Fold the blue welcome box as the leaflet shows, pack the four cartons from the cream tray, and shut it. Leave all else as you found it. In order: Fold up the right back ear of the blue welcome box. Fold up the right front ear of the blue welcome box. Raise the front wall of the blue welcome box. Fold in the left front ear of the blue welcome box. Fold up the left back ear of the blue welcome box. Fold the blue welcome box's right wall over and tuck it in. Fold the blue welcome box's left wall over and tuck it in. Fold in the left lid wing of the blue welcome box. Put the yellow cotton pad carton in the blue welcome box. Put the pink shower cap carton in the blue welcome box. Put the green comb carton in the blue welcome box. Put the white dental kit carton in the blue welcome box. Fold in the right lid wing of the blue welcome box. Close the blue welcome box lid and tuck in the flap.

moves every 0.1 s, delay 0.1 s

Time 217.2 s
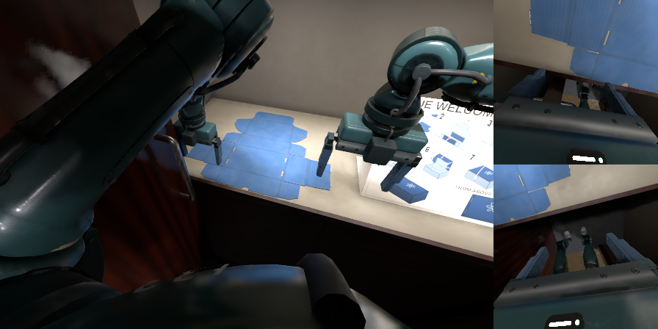C545 R550576313500600501595500469110e611522268 L463607363500600500595500468110e492509309 E518546

hold
E491497
E467489
E433477
E400465
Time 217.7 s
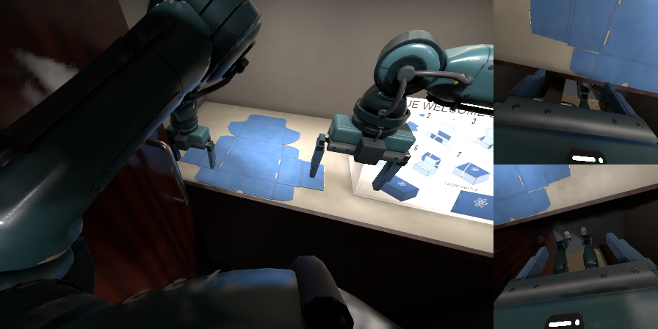C543 R540577317500600501598500479110e606523280 L449608358500600500598500478110e483510307 E512544

E376457
E367455
E376458
E399466
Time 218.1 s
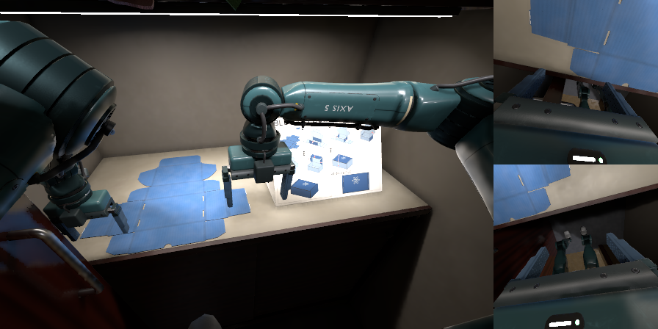C533 R491580325500600500595500532110e566527326 L391612314500600500595500531110e446513288 E482533

E434477
hold
hold
hold
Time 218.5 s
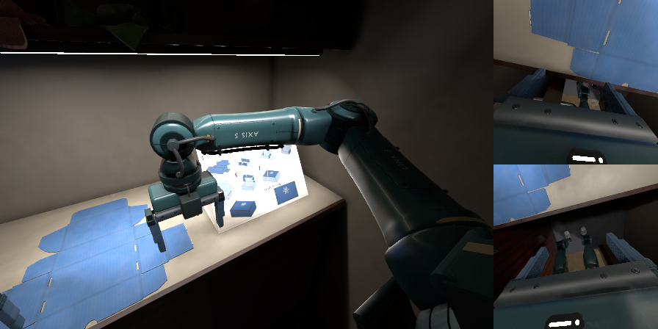C528 R469582321500600500585500552110e543528338 L374614287500600500586500551110e434515274 E469529

hold
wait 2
R483507510500504500460
R465514519501508501460
R456519523501510501460
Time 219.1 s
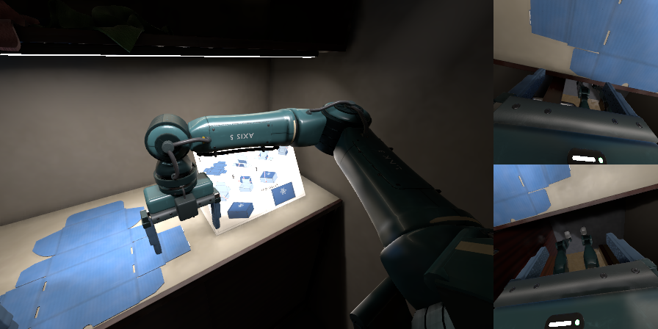C528 R464584323500600500587500549101e536530338 L374613287500600500586500551110e434515274 E468529

R457518523501510501460
R458518524501510501460
R458518524501510502460
R458517523502509502460
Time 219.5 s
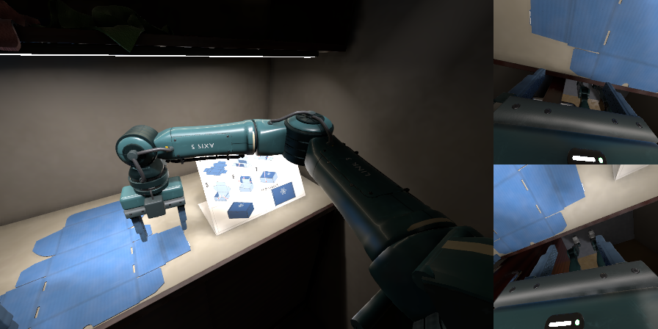C528 R446592333499600502593501536065e520535336 L374614287500600500586500551110e434515274 E468529

R457517523502509501460
R457518523502510501460
R460517523501510502460
R475510514501506502466
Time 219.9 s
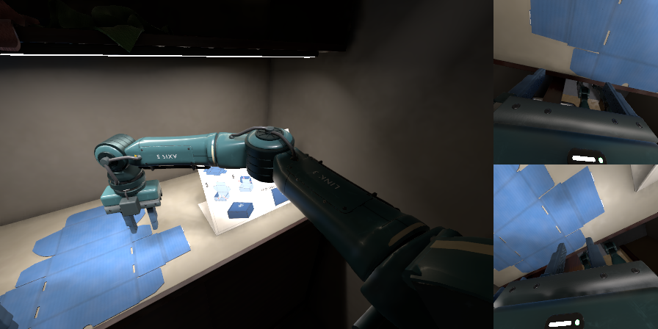C528 R429599343498600503597501523029e502540327 L374614287500600500586500551110e434515274 E468529

R490504505501502501500
hold
hold
R502498512506504500500
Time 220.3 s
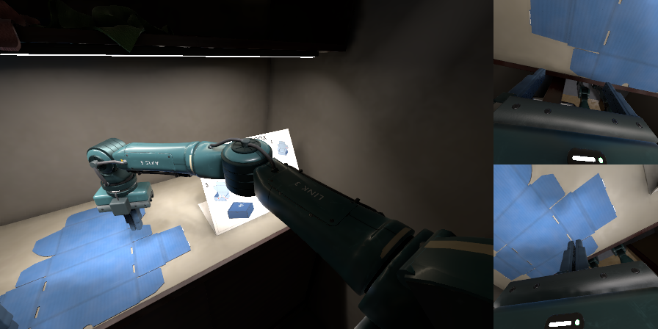C528 R424601345497600504598502519000e499541326 L374614287500600500586500551110e434515274 E468529

R505496523512509499500
R507495528514511499500
R507495527514511499500
R506495528514511499500
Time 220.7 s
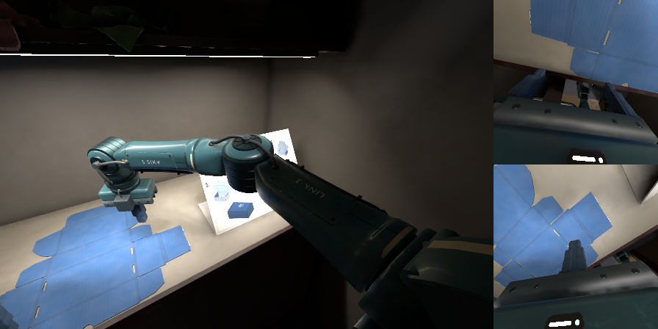C528 R426599354500598520600499507000e500539326 L374614287500600500586500551110e434515274 E468529

R506495527515511499500
R507495527515511499500
R508494527514511499500
R507494527514511499500
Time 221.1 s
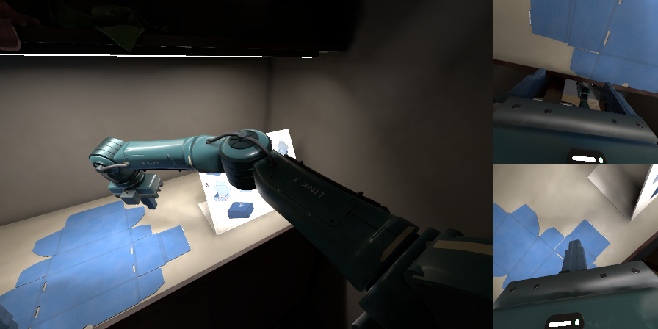C528 R429597366506592540600497491000e498537325 L374614287500600500586500551110e434515274 E468529

R507495526514511498500
R507495526514511498500
R507495524513510499500
R504496515509506500500
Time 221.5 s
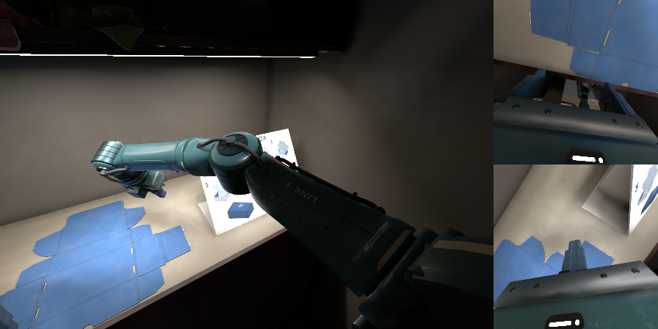C528 R432595377516582556597499474000e494539321 L374614287500600500586500551110e434515274 E468529

R501499505503502500500
hold
hold
R503505491496500500500 L492497508498506505460
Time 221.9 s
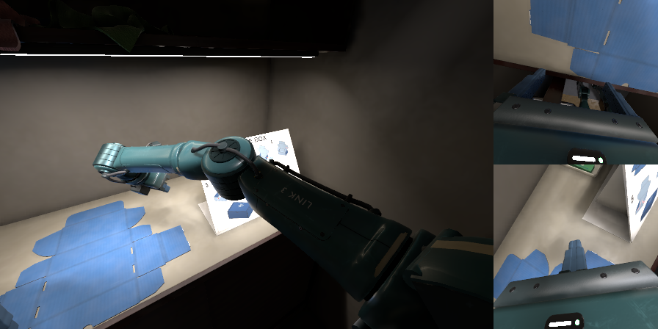C528 R433594379518579559596500471000e493539320 L374614287500600500586500551110e434515274 E468529

R505509484492500501500 L485494517497512510460e502500500
R507511481490501502500 L483492522497515512460e499496498
R506511481490501502500 L482491523498515512460e500497499
R506511480490500502500 L481490524498515512460e502501501
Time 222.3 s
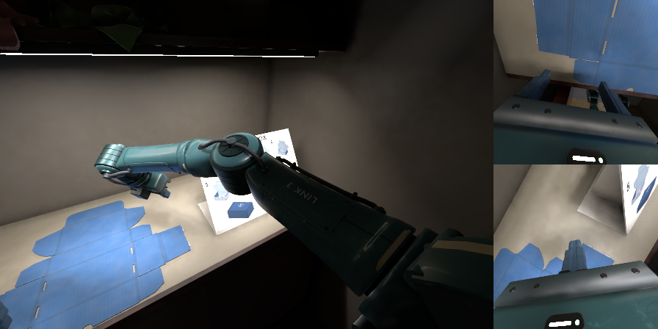C528 R435598373517585550595499470000e498538324 L368611294486599498592514536082e435515274 E468529

R507512480490501502500 L481490526498514512460e501504502
R507512480490501502500 L477489527498514513460e499506502
R506511481490501501500 L472488526499514514460
R506511481490501501500 L470486526500513514460
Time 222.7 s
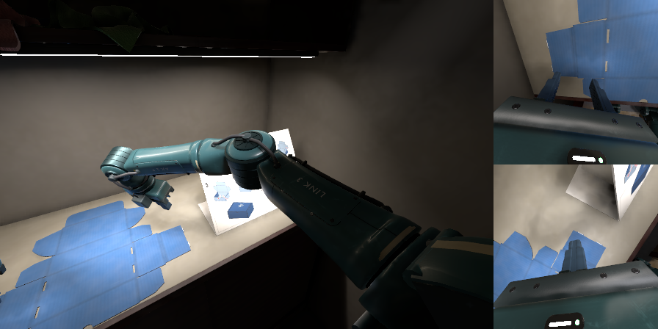C528 R438603364514592537595497470000e503539328 L359606305467595500593532515046e434518275 E468529

R506511480490501502500 L472486527500513513460
R506511480490500502500 L473484527499514514467
R506511480490500502500 L475484524498513515500
R506511480490501501500 L476483523498512515500
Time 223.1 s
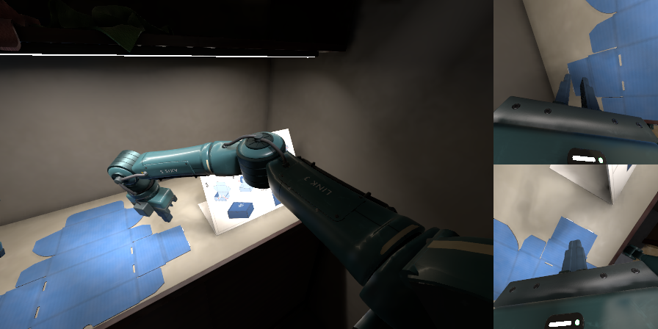C528 R440607356512596523595495470000e508541331 L347600316450586507586550497010e433523276 E468529

R506510482491501501500 L477482522497512515500
R503506488494500501500 L478480520497512516500
L480480519497511516500
L481479519496511516500
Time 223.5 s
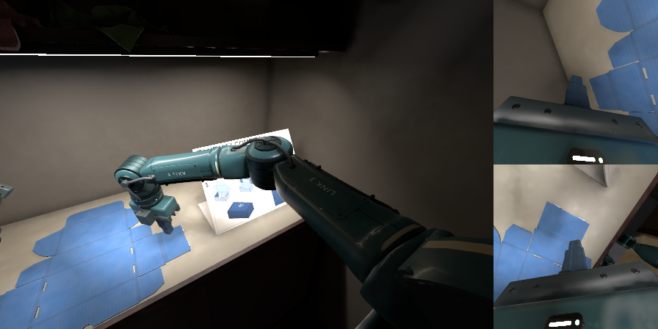C528 R442611350511599513595494469000e510543332 L338592325434574513571567481000e433528278 E468529

L482480519495511515500
L484479519495511515500
L485479519495511515500
L488480519495511515500
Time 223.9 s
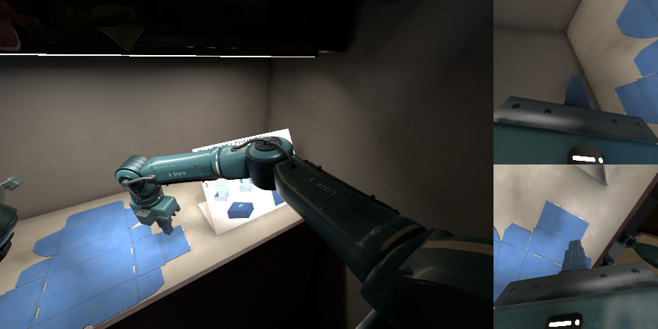C528 R442611350511599513595494469000e510543332 L331583333422559520550579465000e432533278 E468529

L489479520495511515500
L492480521495512514500
L494480522495512514500
L497481523495512514500
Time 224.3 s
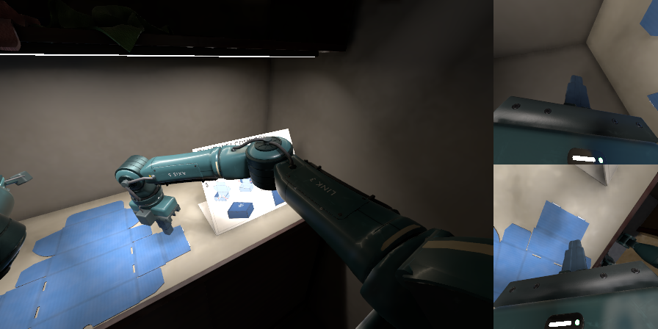C528 R442611350511599513595494469000e510543332 L327575342415543531526584453000e431537279 E468529

L500483524495513513500
L503485529498514511500
L508486534502515508500
L513488538505516505500
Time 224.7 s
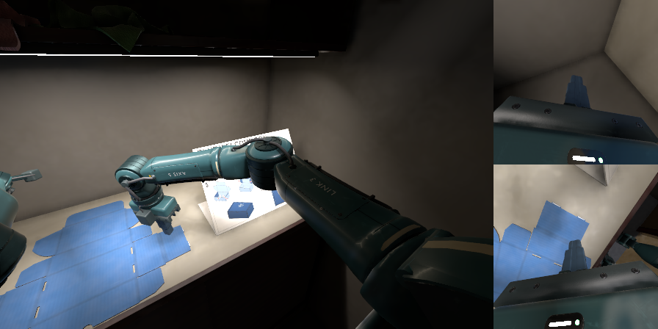C528 R442611350511599513595494469000e510543332 L327568353416530545501584446000e428540278 E468529

L517488539507517504500
L520489537508517503500
L523489536508518503500
L524487533508518503500
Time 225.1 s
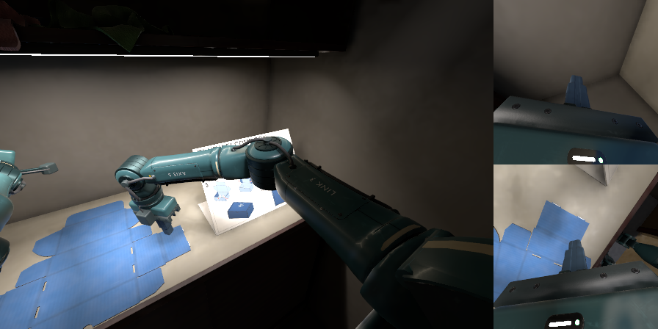C528 R442611350511599513595494470000e510543332 L335563369428520567484589457000e424540277 E468529

L525487530508518503500e489498495
L528486527508518503500e491500498
L528488523508517503500
L518491513505510502500
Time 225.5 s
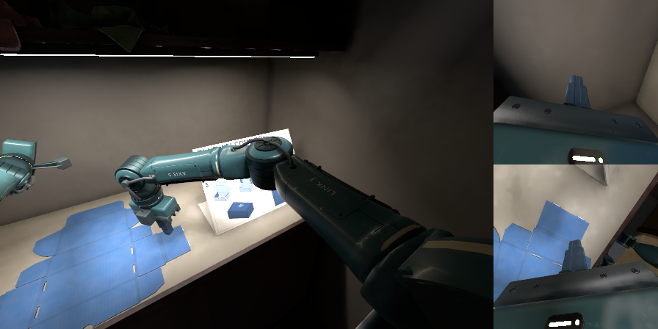C528 R442611350511599513595494470000e510543332 L346557381448508585471592473000e420540276 E468529

L507497505
hold
hold
hold
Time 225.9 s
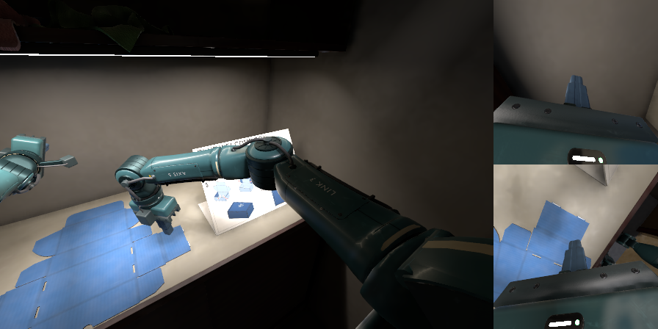C528 R442611350511599513595494469000e510543332 L349555384453505588468592477000e420540276 E468529

hold
B501499501
B502495505
B504488512
R501501500 B507482518
B510477524
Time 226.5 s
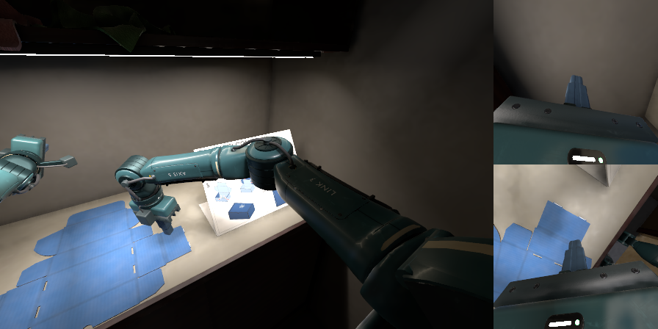C528 R442611350511599513595494469000e510543333 L349556384452505588468592477000e420540276 E468529

B512473528
B513469532
B514466534
B515464536
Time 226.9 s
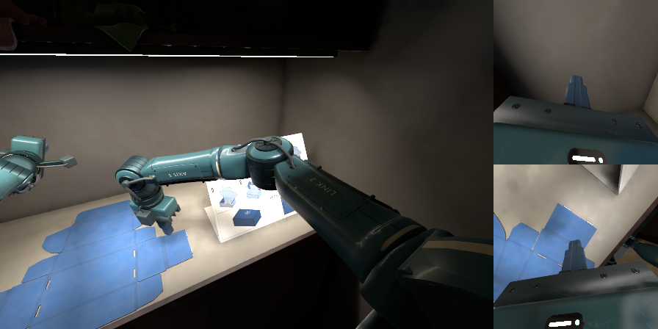C528 R442611350511599513595494469000e510543334 L349556384452505588468592477000e420540276 E468529

B515464537
B515464537
B514466535
B513469532
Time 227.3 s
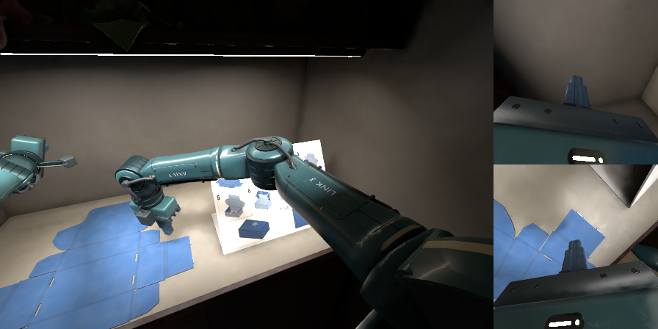C528 R442611350511599513595494469000e510543334 L349556384453505588468592477000e420540276 E468529

B512472529
B510477524
B508482519
B505488512
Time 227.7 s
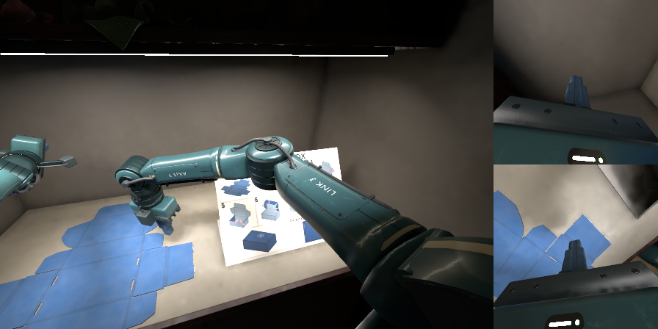C528 R442611350511599513595494469000e510543333 L349556384453505588468592477000e420540276 E468529

B502494506
hold
B500499501
B501498502
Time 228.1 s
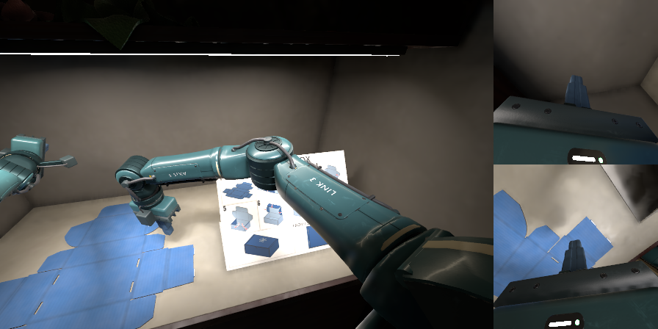C528 R442611350511599513595494469000e510543332 L349555384452505588468592477000e420540276 E468529

B501497503
B502496504
B502495504
B502495505
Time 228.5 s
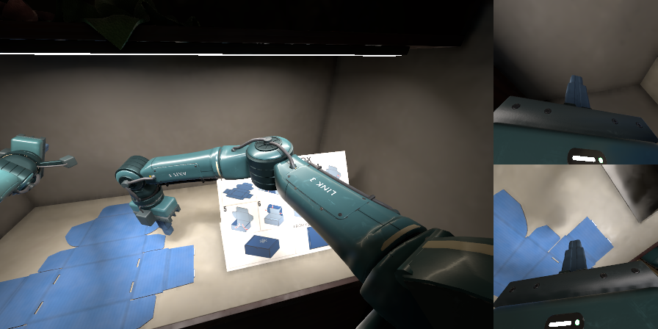C528 R442611350511599513595494470000e510543333 L349555384452505588468592477000e420540276 E468529

B502494506
B503493507
B503493508
B503492508
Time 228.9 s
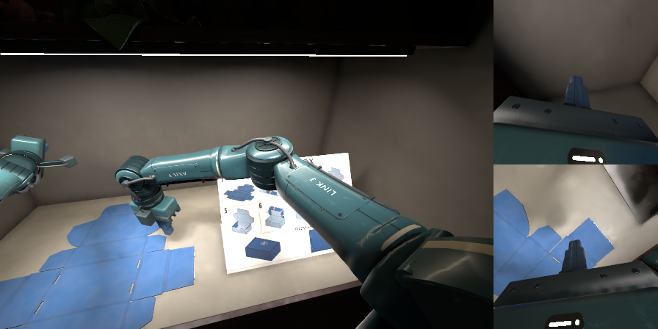C528 R442611350511599513595494469000e510543333 L349555384452505588468592477000e420540276 E468529

B503491509
B504491509
B504491509
B504491509
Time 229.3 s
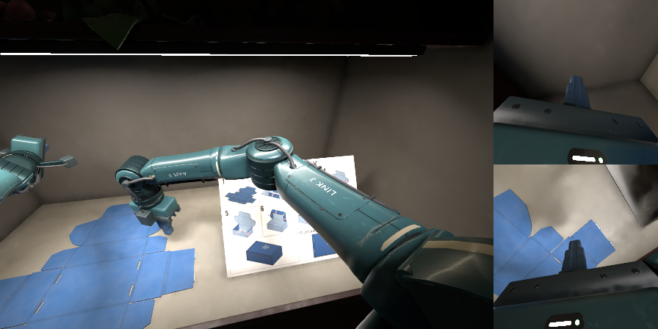C528 R442611350511599513595494469000e510543333 L349555384452505588468592477000e420540276 E468529

B504490510
B504490511
B504490511
B504490510
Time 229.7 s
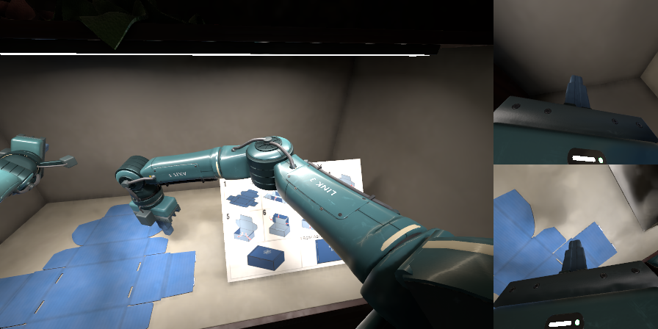C528 R442611350511599513595494469000e510543333 L349556384452505588468592477000e420540276 E468529

B504489510
B504489510
B504490510
B504491510
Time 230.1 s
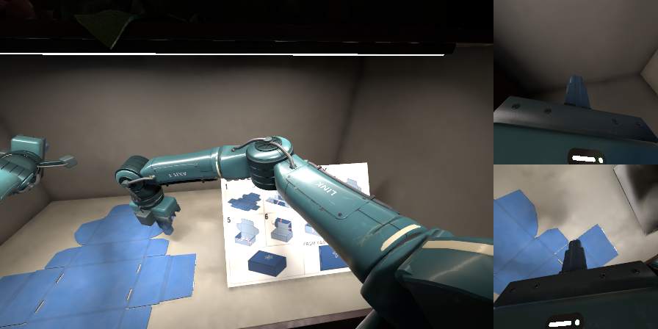C528 R442611350511599513595494469000e510543333 L349555384452505588468592477000e420540276 E468529

B503491510
B503491509
B503492508
B503492508
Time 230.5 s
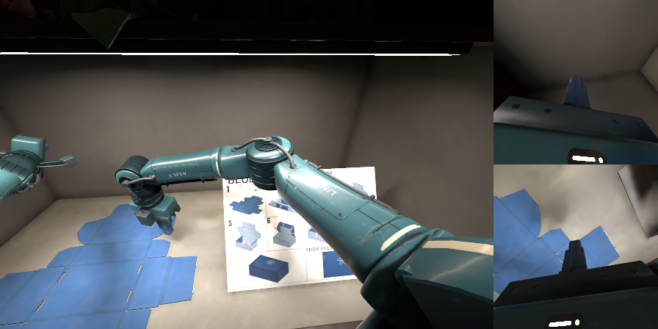C528 R442611350511599513595494469000e510543333 L349555384452505588468592477000e420540276 E468529

B503493508
B503494507
B503494505
B502495505
